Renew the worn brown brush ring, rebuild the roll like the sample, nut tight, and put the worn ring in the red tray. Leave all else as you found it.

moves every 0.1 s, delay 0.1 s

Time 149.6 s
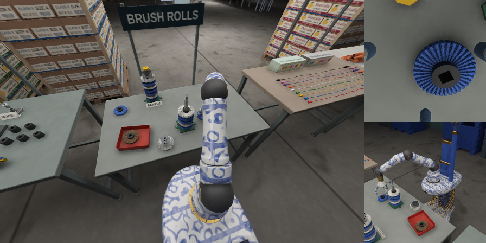C550 R555670412500600500427500569132t500426646i564537647m436537647e533571342 E483550

hold
R500501500
R499508500500501500500
R497515501500503500500
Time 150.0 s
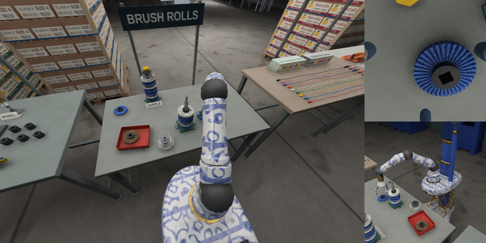C550 R555671412500600500428500569132t500426646i564537647m436537647e533571343 E483550

R497518501
R499516500
R500509500
R500503500
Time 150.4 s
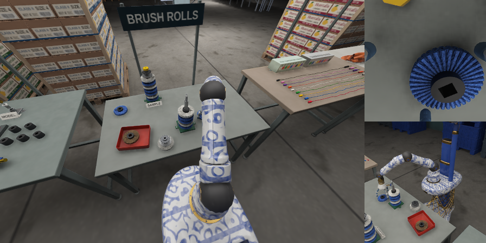C550 R554678412500600500429500571132t500426646i564537647m436537647e533575345 E483550

hold
hold
R500503500t500503500i498498500m502499500
R500506500t500508500i493496500m507496500
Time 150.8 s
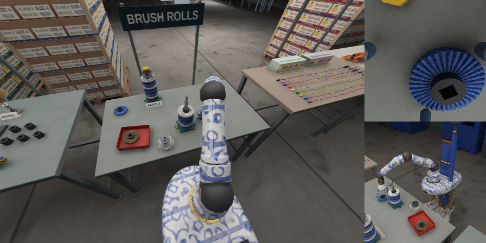C550 R554679412500600500429500571128t500428647i563536647m438536647e533575345 E483550

R500505500t500511500i490494500m510494500
Rt500509500i490494500m510494500
Rt500507500i500501500m499501500
Rt500503500i498500500m502501500
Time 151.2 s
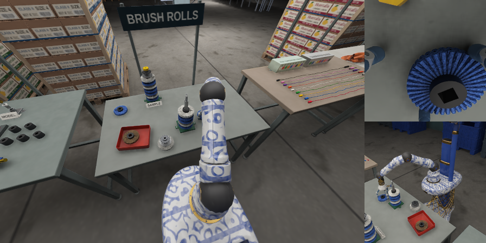C550 R554680412500600500429500571114t500438647i559532646m441532646e533575345 E483550

Rt500496501i492497501m508498501
Rt500500501i485493501m515492501
Rt500507501i478489501m521489501
Rt500509501m521490501
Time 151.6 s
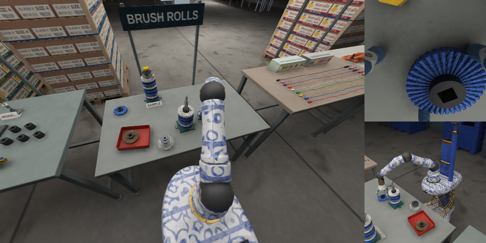C550 R554680412500600500429500571110t500440648i557529646m442529647e533575345 E483550

hold
hold
Rm521495500
hold
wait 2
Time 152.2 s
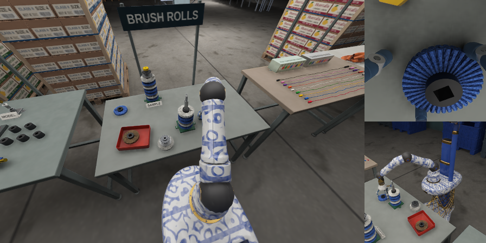C550 R554680412500600500429500571104t500446648i557526647m443525647e533575345 E483550

R501488500e496495497
R501474500
R499461499
R500452500
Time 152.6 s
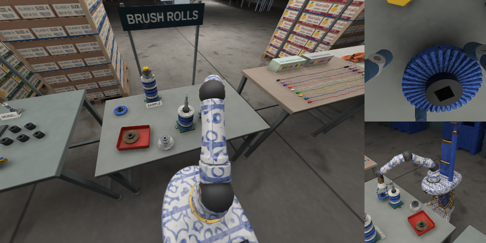C550 R554670412500600500429500570104t500446648i557526647m443525647e532571342 E483550

R500447500500499501500
R501448500
R501447500
R500447500500500500500
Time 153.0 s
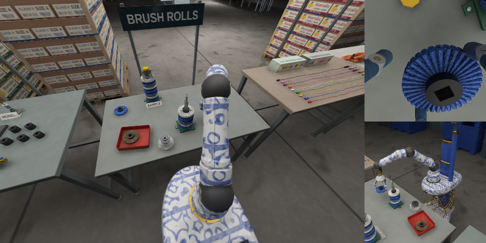C550 R554646412499600501428499570104t500446648i557526647m443525647e533563336 E483550

R500447500
R500447500501500501500
R499448499
R496448498500499501500
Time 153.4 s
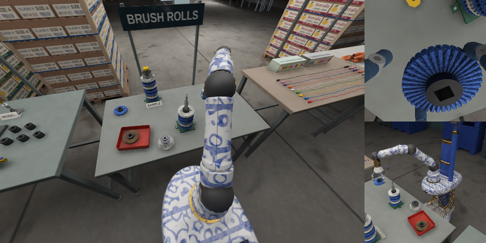C550 R554623412498600502428497570104t500446648i557526647m443525647e534558332 E483550

R491450494
R485455490
R473467483
R462483476500499501500e479477472
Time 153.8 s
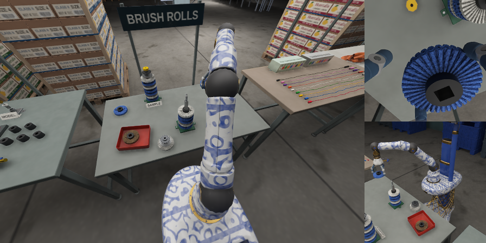C550 R544603406498600502428497569104t500446648i557526647m443525647e532554327 E483550

R457493472e478476466
R456499472
R457501473500500501500
R460501474
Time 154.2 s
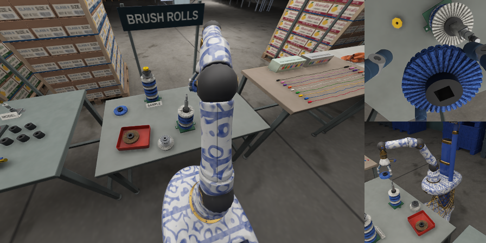C550 R527603395497600503427496569104t500446648i557526647m443525647e524544312 E483550

R468500479
R477500486500499500500
R488500493
hold
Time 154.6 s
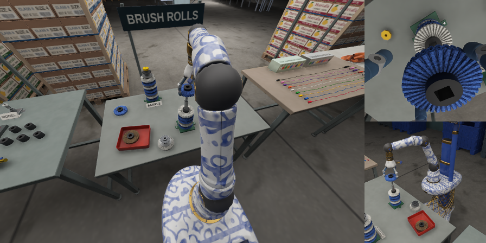C550 R517603388497600503427496568104t500446648i557526647m443525647e523541305 E483550

R500500500
hold
hold
hold
R501509502501498501500
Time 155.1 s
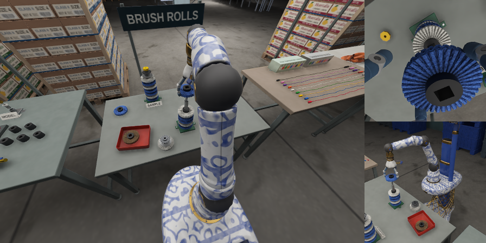C550 R517603388497600503427496568104t500446648i557526647m443525647e522541305 E483550

R501519503502495502500
R500524503
R500526501
R500524500
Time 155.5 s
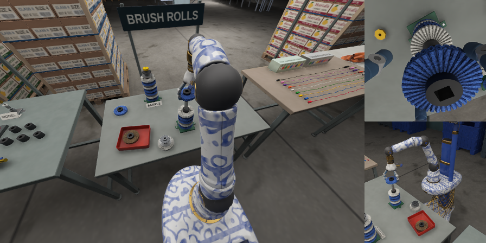C550 R517614389495600504424494565104t500446648i557526647m443525647e523542306 E483550

R500520499
R500517499501500501500
R500515499503500503500
R501517499507500507500
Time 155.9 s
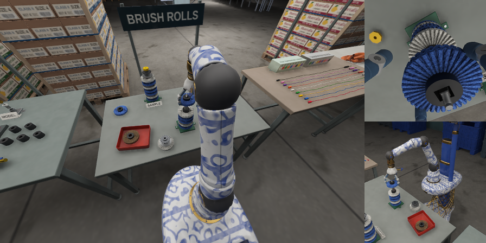C550 R517622389493600506424491565104t500446648i557526647m443525647e523541306 E483550

R502521499511500512500
R502524498513499514500
R502523498512500513500
R502523498509500509500
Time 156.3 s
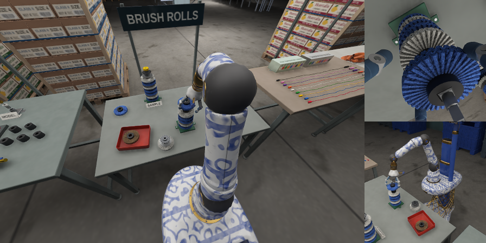C550 R517632389475594523428466561103t500446648i557526647m443524647e528539301 E483550

R502522499505500505500
R501517499
R501510499
R500505499
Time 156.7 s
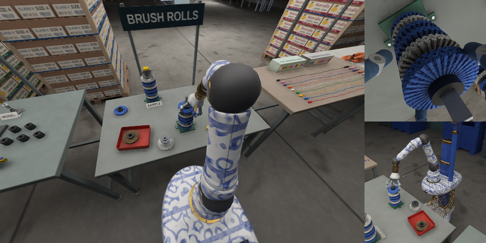C550 R517639389471592527430460559104t500446648i557526647m443525647e529540303 E483550

hold
R500501500500500500500
hold
Ri480492501m520496501
R500500500499501500500t500495500i487496502m514499502
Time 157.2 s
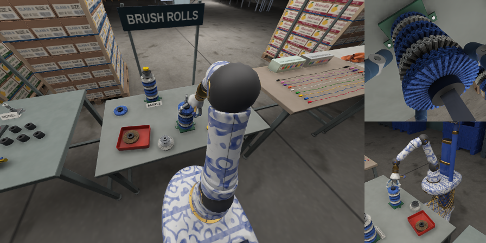C550 R517640389471591528430460559104t500446648i557526647m443525647e529540303 E483550

R500499500499502501500t500487500i499503502m502506502
Rt500482498i505510500m493511500
R500500500500501500500t500486498i506511499m491509499
Ri506509498m493507498
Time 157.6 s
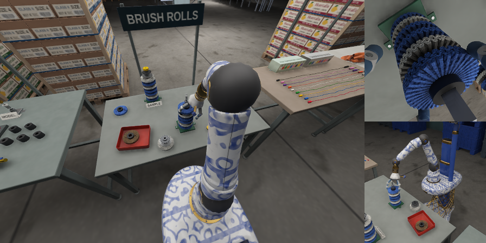C550 R517639389470591528432460561126t500428647i562534647m438534648e529540303 E483550

Ri503504499m498503499
Ri501501500
R500498500i499499500
R502490498
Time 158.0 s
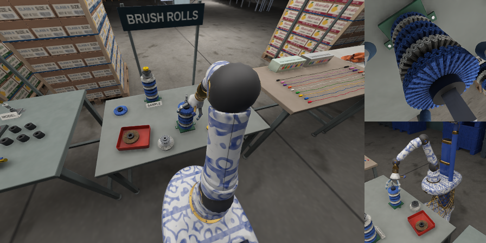C550 R517639389471591528432460561133t500426646i565538646m436537647e529540302 E483550

R504482493
R511481480
R513484467
R498490460
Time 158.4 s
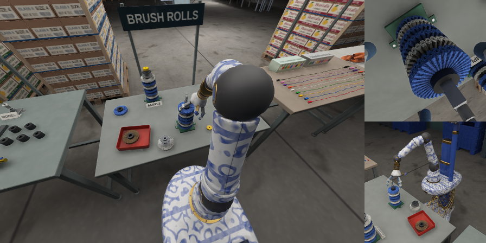C550 R521632381470591528432459561132t500426646i564537646m436537647e531536292 E483550

R478496457
R467499459
R465500461
R463502462
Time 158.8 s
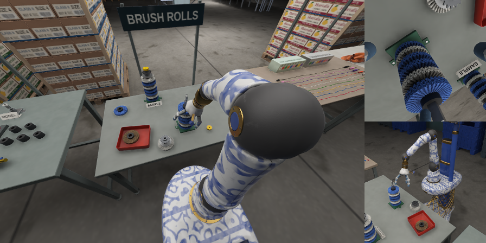C550 R506631361471591528432459561132t500426646i564537646m436537647e534534274 E483550

R462505465498500499500
R462515477496500496500
R462525489493500493500
R463532500489500491500
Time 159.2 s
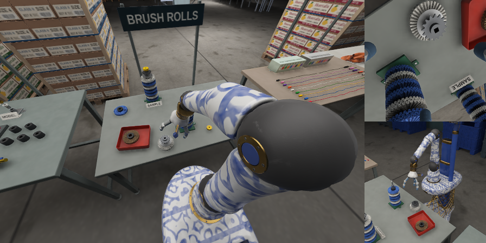C550 R492637352477594523430467563132t500426646i564537646m436537647e532534274 E483550

R467536507487501489500
R474537509488501488500
R479537507489501489500
R487530504492501492500
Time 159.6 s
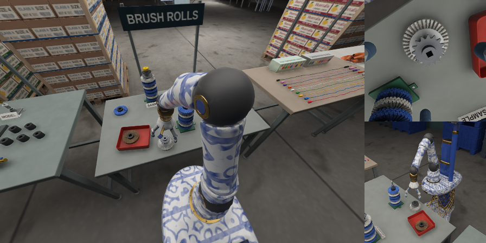C550 R480656354496600503427495568132t500426646i564537646m436537647e519539299 E483550

R494522502495500494500
R499510501497500497500
R500503500
hold
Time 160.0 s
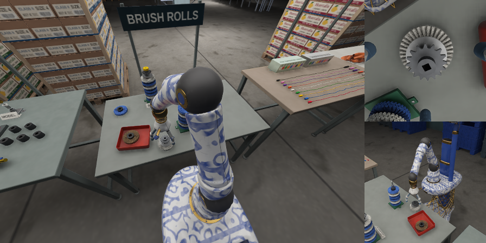C550 R479660355500600499427501568132t500426646i564537646m436537647e514543305 E483550

hold
R499510501501503501500t500503500i497498500m503498500
R499521501500506500500t500502501i497498501m503498501
R499529500500505500500t500507501i491495502m509495502
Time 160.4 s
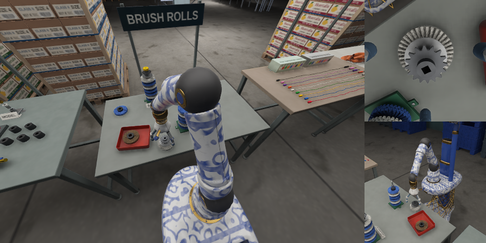C550 R479664355500600500430500572127t500428647i562535646m438536647e512545308 E483550

R500533500t500503500i498499500m502499500
R500530500t500503501i495497501m505497501
R500523500t500498499i502501499m498501499
R500513499t500501500i498499500m502499500
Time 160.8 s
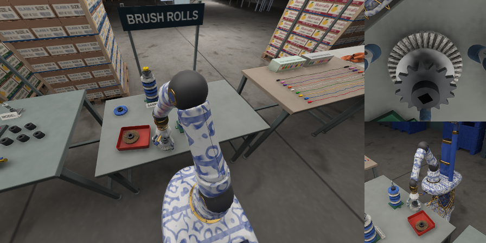C550 R479678355500600500431500573119t500431647i558533647m442534648e508550315 E483550

Rt500500499i503502499m498501499
hold
hold
R500503500t500506500i495497500m504498500
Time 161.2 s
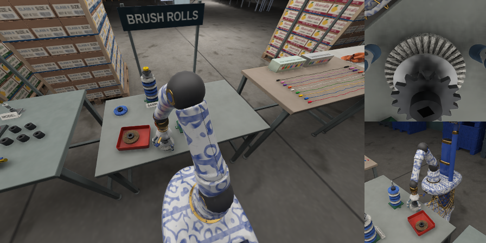C550 R478678355500600500431500573121t500431647i560534647m441534647e507550315 E483550

R500506500t500512500i490494500m509495500
R500504501t500512500i490494500m510494500
Ri490494500m509494500
Rt500493500i499500500m500499500
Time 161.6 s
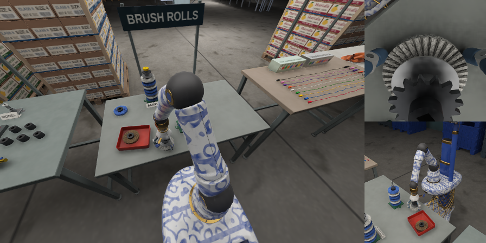C550 R478680355500600500431500573102t500441647i551529647m449530647e506551317 E483550

R500500500t500500501i492495500m507496500
Rt500508501i483491500m516491500
Rt500515500i478488498m522488498
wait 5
R501491500
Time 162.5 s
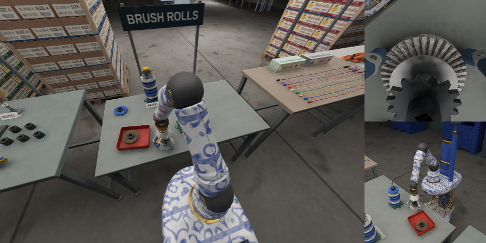C550 R478680355500600500431500573099t500440647i549527647m450528647e506551316 E483550

R501481500
R500469500500499500500
R499460500
R500450500
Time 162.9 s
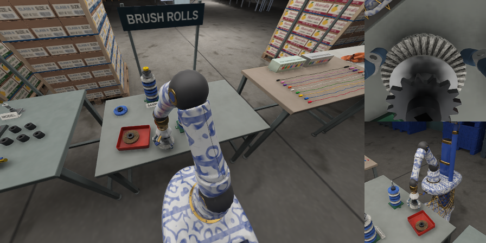C550 R479671355500600500431500572099t500440647i549527647m450528647e511546310 E483550

R500445500
R500444500500499500500
R501444500
R502444502499499500500
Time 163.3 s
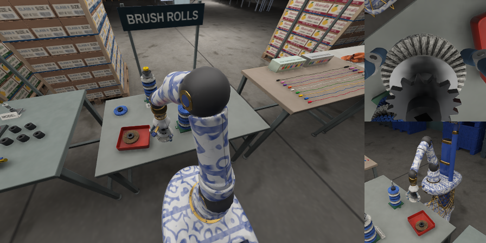C550 R479644355500600501430499572099t500440647i549527647m450528647e519539297 E483550

R503445505
R507447509500499499500
R512448513500499499500
R517452519
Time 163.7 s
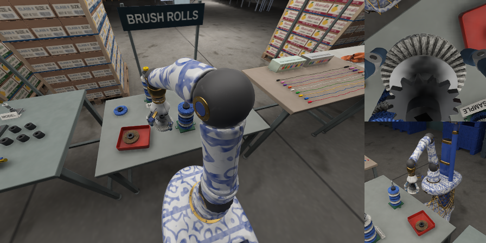C550 R482620359500600500429500571099t500440647i549527647m450528647e523537291 E483550

R521458526500499500500
R527466532
R531475536500499500500
R534484539
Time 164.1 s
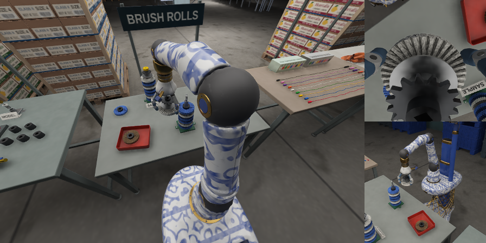C550 R491606370499600500428500570099t500440647i549527647m450528647e524538296 E483550

R534491540500499499500
R532496538
R529500534
R523501526501500500500
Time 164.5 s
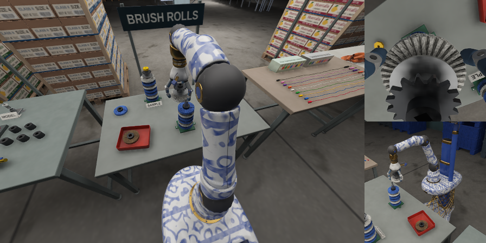C550 R507603388500600499427501569099t500440647i549527647m450528647e524543309 E483550

R516500519
R508499509
hold
hold
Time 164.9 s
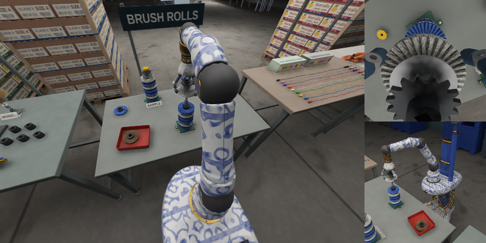C550 R512604393500600500427500569099t500440647i549527647m450528647e525545313 E483550

hold
hold
hold
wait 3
R499507500500499500500
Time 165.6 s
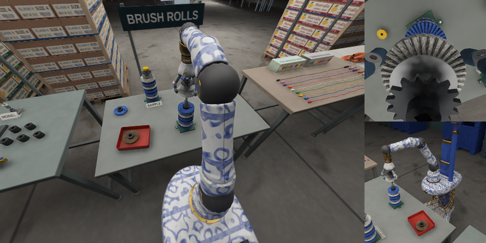C550 R512604393500600500427500569099t500440647i549527647m450528647e525545313 E483550

R498516500
R498518500
R499517500
R500516500
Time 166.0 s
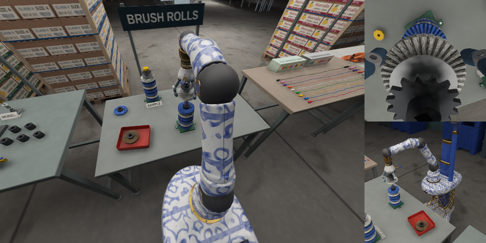C550 R511613394500600500427500568099t500440647i549527647m450528647e525545313 E483550

R500515500
R500514499
R500514499e496501500
R501514500
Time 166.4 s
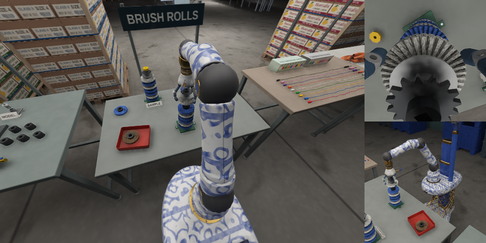C550 R511619393500600500427500568099t500440647i549527647m450528647e524545314 E483550

R501514500
R500513499
R500513499
R500514500
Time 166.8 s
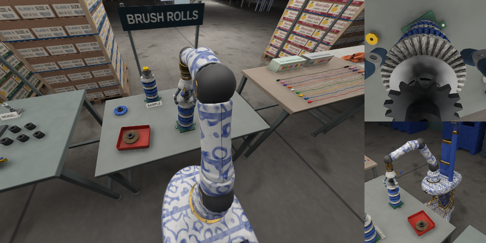C550 R511626393500600500427500568099t500440647i549527647m450528647e523546315 E483550

R500513500
R500507499
hold
hold
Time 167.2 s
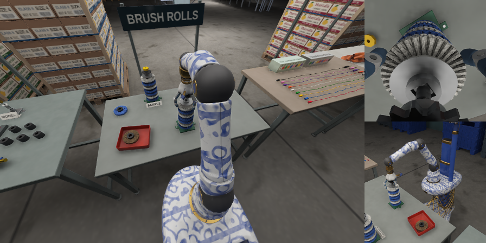C550 R511629393500600500427500568099t500440647i549528647m450528647e523546315 E483550

R500500500500501500500t500509500i484492499m516492499
R500499500500502500500t500503500i495497500m505497500
R500499500500502500500t500499500i501500500m499500500
R500498500t500499500i501501500m499501500
R501495500500499500500t500499500i501501500m499501500
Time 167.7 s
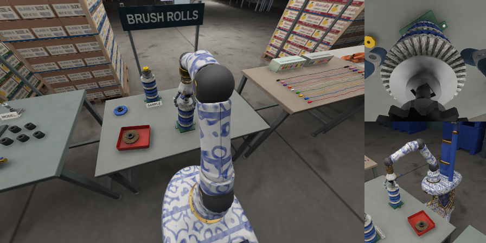C550 R511629394500600500428500570103t500438647i551528647m448529647e523546315 E483550

R501491499t500498500i501501500m499501500
R502490499500499500500i501501500
R501492499500498500500t500499500
R501495500t500501500i502501500
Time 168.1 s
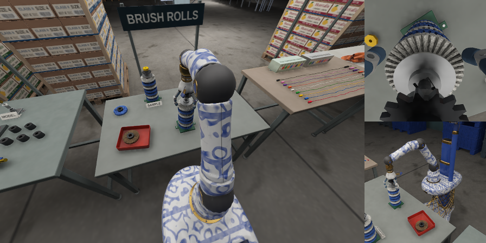C550 R512625393500600500427500568105t500437647i551529647m448530647e524546314 E483550

hold
Rt500502500i501501500
hold
R500498500t500504500i497499500m503499500
R500490500t500509500i493496500m507496500
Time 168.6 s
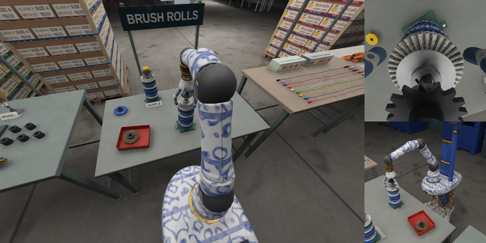C550 R512625393500600500427500568105t500439647i553530647m448530647e524546314 E483550

R500480500t500511500i490494500m510494500
R500470500t500509500i490494500m510494500
R500464500t500506500i490494500m511494500
R500468500t500504500i490494500m511494500
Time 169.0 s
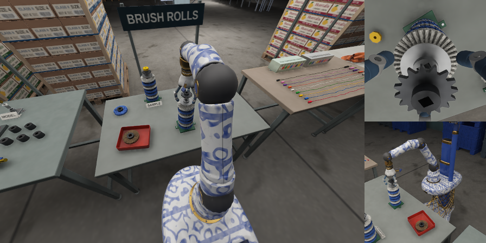C550 R512614393500600500427500568081t500450647i542524647m458524647e524545313 E483550

R500476500t500505500i489494500m511494500
R500488500t500510500i489494500m511494500
Rt500512500i489494500m511494500
Rt500513500i490495500m505497500
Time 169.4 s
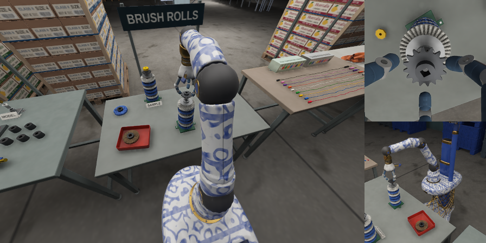C550 R512606393500600500427500568056t500459647i529517647m471516647e524545313 E483550

Rt500513500i495497500m505497500
Rt500503499i498499499m503498499
Rt500506498i491495497m511494497
Rt500502499i499499499m502499499
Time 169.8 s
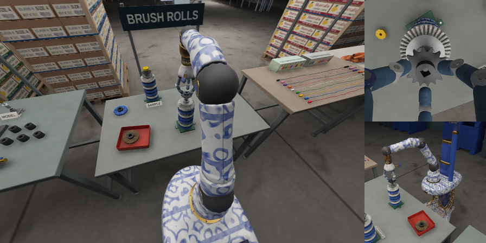C550 R512606393500600500427500568038t500471647i522513646m478513646e524545313 E483550

Rt500508498i493496497m506497497
Rt500500501i503502502m496502502
Rt500501500i499499500m501499500
Rt500505498i493496497m507496497
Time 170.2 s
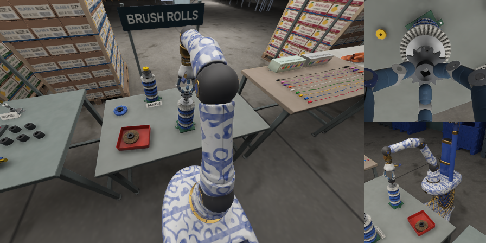C550 R512606393500600500427500568029t500475646i519511645m481511645e524545313 E483550

Rt500500501i503501501m498502501
Rm495503502
R500500500
R500504500
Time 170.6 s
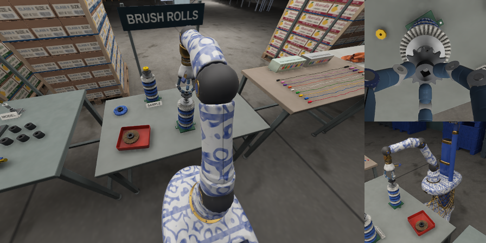C550 R512606393500600500427500568032t500475647i521512646m479512646e524545313 E483550

R500509500
R500511500
R500511500
R500511500
